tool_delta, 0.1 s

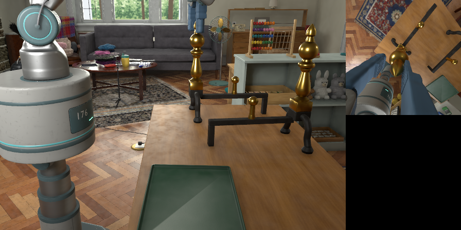R 100 92 1212, 0 100 0, 43 0 -90, 43. Base. Camera 439, 0 34 94, 100 0 0

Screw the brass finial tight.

R500499501500500499501
